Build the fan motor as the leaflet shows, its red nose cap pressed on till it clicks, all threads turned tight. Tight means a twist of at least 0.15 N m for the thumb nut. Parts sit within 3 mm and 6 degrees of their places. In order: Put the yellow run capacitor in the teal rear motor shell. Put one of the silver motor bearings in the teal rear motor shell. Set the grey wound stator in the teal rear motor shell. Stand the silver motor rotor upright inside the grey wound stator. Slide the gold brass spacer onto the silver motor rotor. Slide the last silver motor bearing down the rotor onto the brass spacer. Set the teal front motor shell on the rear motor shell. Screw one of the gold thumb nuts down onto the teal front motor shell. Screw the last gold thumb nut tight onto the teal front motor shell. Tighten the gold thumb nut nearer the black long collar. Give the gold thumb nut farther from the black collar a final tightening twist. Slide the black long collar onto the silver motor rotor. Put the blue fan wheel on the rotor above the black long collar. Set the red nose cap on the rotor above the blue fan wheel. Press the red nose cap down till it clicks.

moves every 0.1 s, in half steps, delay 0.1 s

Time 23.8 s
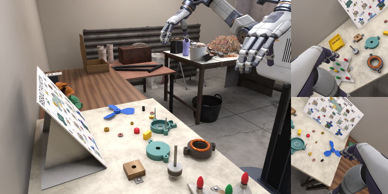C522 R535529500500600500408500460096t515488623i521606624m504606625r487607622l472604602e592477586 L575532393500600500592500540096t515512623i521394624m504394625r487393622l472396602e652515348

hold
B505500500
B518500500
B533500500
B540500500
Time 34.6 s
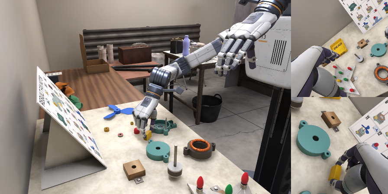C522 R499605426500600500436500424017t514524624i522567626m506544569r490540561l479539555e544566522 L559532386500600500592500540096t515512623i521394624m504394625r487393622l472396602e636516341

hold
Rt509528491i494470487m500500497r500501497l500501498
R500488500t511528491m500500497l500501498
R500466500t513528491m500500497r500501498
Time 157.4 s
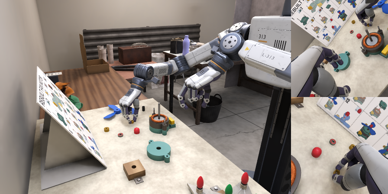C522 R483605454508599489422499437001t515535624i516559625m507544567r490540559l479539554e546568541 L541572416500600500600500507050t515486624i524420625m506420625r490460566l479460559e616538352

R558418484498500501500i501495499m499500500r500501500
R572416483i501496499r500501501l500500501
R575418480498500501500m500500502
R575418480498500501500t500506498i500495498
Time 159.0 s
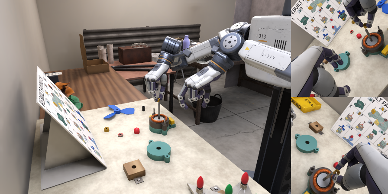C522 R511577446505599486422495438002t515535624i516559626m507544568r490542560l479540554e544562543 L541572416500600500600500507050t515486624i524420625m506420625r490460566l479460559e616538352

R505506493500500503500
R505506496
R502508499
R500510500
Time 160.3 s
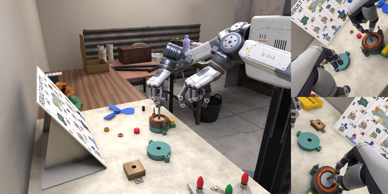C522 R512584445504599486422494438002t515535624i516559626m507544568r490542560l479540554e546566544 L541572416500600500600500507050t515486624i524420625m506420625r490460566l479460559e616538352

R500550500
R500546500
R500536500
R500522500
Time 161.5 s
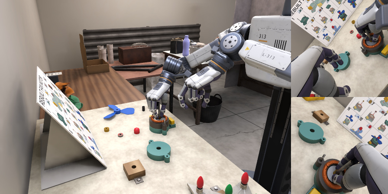C522 R512597445504599486422494438002t515534625i516558625m507544568r490542560l479540554e550571545 L541572416500600500600500507050t515486624i524420625m506420625r490460566l479460559e616538352

Rt501503499i500497499
Rt500501500i500499500
Rt500498500i500502500
Rt500496500i500504500
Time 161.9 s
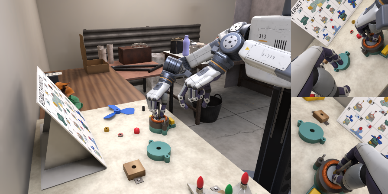C522 R512597445504599486422494438002t515534625i516559626m507544568r490542560l479540554e550571545 L541572416500600500600500507050t515486624i524420625m506420625r490460566l479460559e616538352

Rt500493500i499507500m500500501r500500501l500500501
Rt500492500i499505500m500500502r500499503l500499502
Rm500500505r500498503l500499504
Rt500495500i500502500r500498503
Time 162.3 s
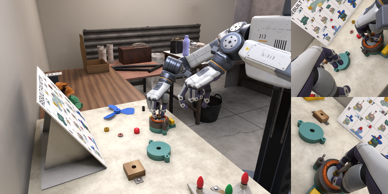C522 R512597445504599486422494438009t515530624i515564625m507544569r490541562l478540556e550571545 L541572416500600500600500507050t515486624i524420625m506420625r490460566l479460559e616538352

R500494500t500493500i500503500r500500502
R500478500i500504500m499500502r500500502l501500502
R500454500t500493501i499504500r500500502
R501432502t500499501i500501500r500500502
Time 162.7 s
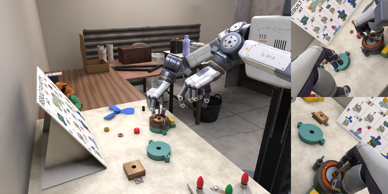C522 R512594445504599486422494438016t515524624i515567625m506543574r490540565l479539559e549570545 L541572416500600500600500507050t515486624i524420625m506420625r490460566l479460559e616538352

R502426499t500503500
R502436499t500504500i500499500
R500456500
R498478501
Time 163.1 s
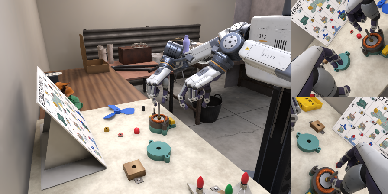C522 R512580445503599486422494438014t515526624i515567625m506543574r490540566l479539560e546565543 L541572416500600500600500507050t515486624i524420625m506420625r490460566l479460559e616538352

hold
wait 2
Ri500501500
Rt500493502i499509502
Rt500480502i499522502
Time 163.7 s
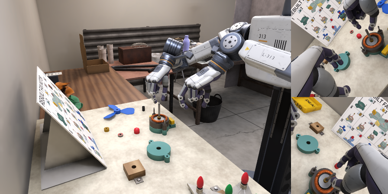C522 R512578445504599486422494438014t515526624i515568625m506543574r490540566l479539560e545564542 L541572416500600500600500507050t515486624i524420625m506420625r490460566l479460559e616538352

Rt500469500i500532499
Rt500470497i500528496
Rt500480496
hold
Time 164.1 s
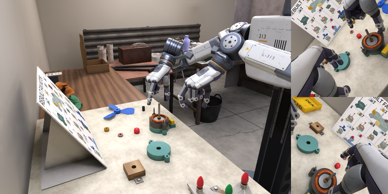C522 R512578445504599486422494438064t515493625i515602625m506543574r490540566l479539560e545564542 L541572416500600500600500507050t515486624i524420625m506420625r490460566l479460559e616538352

hold
hold
hold
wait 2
R495478497t500506502i500494502
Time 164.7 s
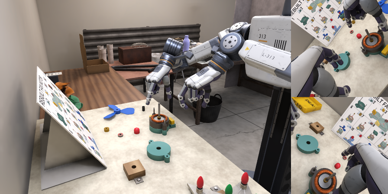C522 R512578445504599486422494438072t515488623i515606623m506543574r490540566l479539560e545564542 L541572416500600500600500507050t515486624i524420625m506420625r490460566l479460559e616538352

R488458495500502500500t500516501i500482498
R475462492497512500500t500516499
R465480490495526497500t500511496i500487491
R457498487492534497500t500508492i501488485
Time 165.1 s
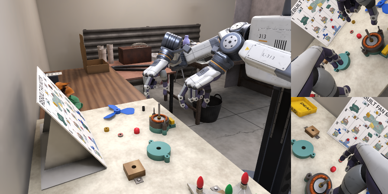C522 R508572443503599484418494443047t515504623i515587622m506543574r490540566l479539560e543561540 L541572416500600500600500507050t515486624i524420625m506420625r490460566l479460559e616538352

R450508485492536497500t501511485i502489487
R447514485492536497500t501511486i502490492
R446514483492536497500t501511491i501496498
R446514483492536497500t500505499i500499500e497498466
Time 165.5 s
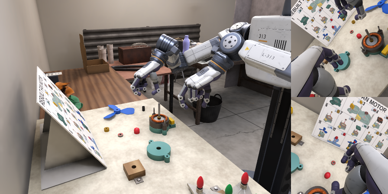C522 R497574440501597478406494467027t516517608i517573607m506543574r490540566l479539560e542562533 L541572416500600500600500507050t515486624i524420625m506420625r490460566l479460559e616538352

R446514483492536497500t500502499i500496499m500500499r500500498l500500499
R447514485492536497500t500501499i500497500m501500500r500501500l500500499
R450516485490536495500t500503499r500500501l501500500
R453520485492538497500t501503500m500500501r500500501l500500501
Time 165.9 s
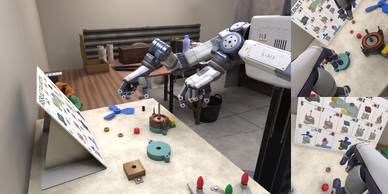C522 R486577436498596472400496493021t516521607i517570607m506543574r490540565l479539559e542562525 L541572416500600500600500507050t515486624i524420625m506420625r490460566l479460559e616538352

R457524487492536497500t500501500i500498500m499500500r500500499l501500500
R463530487492532497500t500501500i500500501r500500499l500500501
R467536489493528498500i500501500r500500501l501500500
R471554491497518500500i500501500r500500501l499500500
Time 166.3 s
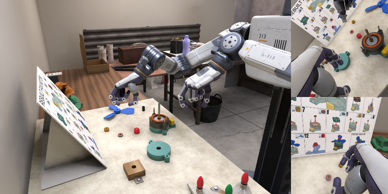C522 R476582434493594467402500519018t516523607i517569608m506543574r490540566l479539560e542563516 L541572416500600500600500507050t515486624i524420625m506420625r490460566l479460559e616538352

R476572494m501500500l500500499
R486584496e513524497
R494588500l501500500e514526501
R498576501e514524501
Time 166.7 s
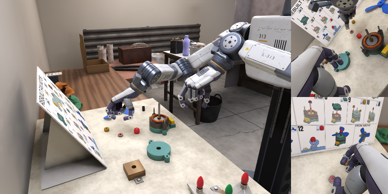C522 R472598432492594467403500524018t516524607i517570608m506543574r490540566l479539559e545566512 L541572416500600500600500507050t515486624i524420625m506420625r490460566l479460559e616538352

R502562499e513522500
R502534499
R502514499
hold
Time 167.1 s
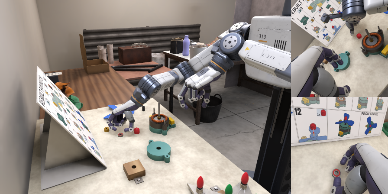C522 R472609432492594467403500524018t516524607i517570608m507543574r490540566l479539559e547571512 L541572416500600500600500507050t515486624i524420625m506420625r490460566l479460559e616538352

hold
R499506496
R499514493
R499518493
R499518496
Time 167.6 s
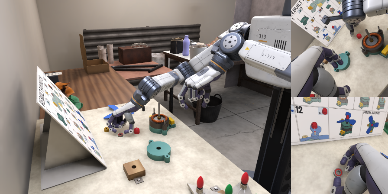C522 R472611431491594467403500524018t516524607i517570608m507543574r490540566l479539559e548571511 L541572416500600500600500507050t515486624i524420625m506420625r490460566l479460559e616538352

R499512498
hold
hold
Rt501505500i500495500
hold
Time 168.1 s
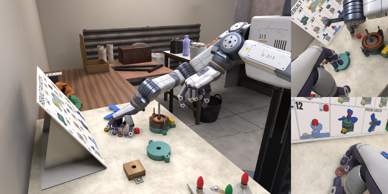C522 R472613431491594467403500524018t516524607i517570608m507543574r490540566l479539559e548572510 L541572416500600500600500507050t515486624i524420625m506420625r490460566l479460559e616538352

Ri501495500
Ri501495500
Rt500501500i500495500
Rt500502500i500495500
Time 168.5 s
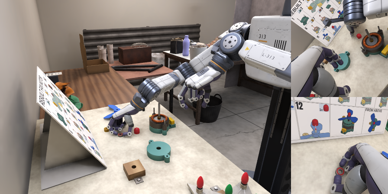C522 R472613431491594467403500524010t517529607i518564608m507543574r490540566l479539559e548572510 L541572416500600500600500507050t515486624i524420625m506420625r490460566l479460559e616538352

Rt500501500i500499500
Rt500501499i500498499r500500499l500500499
Rt501503498i501497498m500500497r500500497l500500497
hold
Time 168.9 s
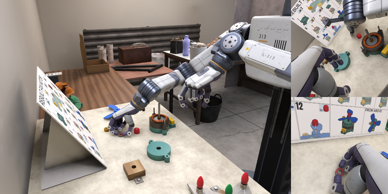C522 R472613431491594467403500524008t517529607i518561608m507543574r490540566l479539559e548571510 L541572416500600500600500507050t515486624i524420625m506420625r490460566l479460559e616538352

R500500500t500504498i501495498m500500497r500500497l501500497
Rm500500497r500500497
Rm500500497r500500497l500501498
R500496500m500500497r500500497l500500498 Lt500495500i500505500m500505500
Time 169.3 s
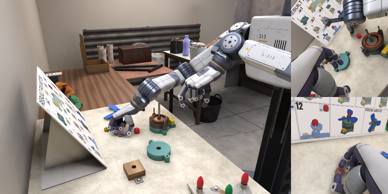C522 R472613431491594467403500524008t518530607i518562608m507543570r490540562l479539556e548572510 L541572416500600500600500507050t515486624i524420625m506420625r490460566l479460559e616538352

R500478500
R503454500m500500497r500501498l500501498 Li500505500m500505500
R512430505 Lt500496500i500505500m500505500
R522418510500498500500 Li500505500m500505500
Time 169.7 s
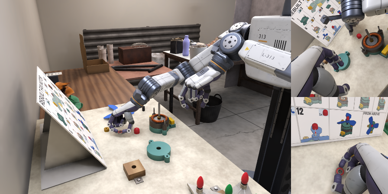C522 R472608431491594467403500524008t518530607i518562608m507543567r490540559l479540553e547570510 L541572416500600500600500507041t515481624i524425625m506425625r490460566l479460559e616538352

R533424517500488500500m500501499r499501499l500501499e487486540 Lt500496500i500505500m500505500
R543440519500474500500e489490554 Lt500496500i500505500m500505500
R551454522500468500500 Lt500496500i500505500m500505500
R559460526500466500500 Lt500496500i500505500m500505500
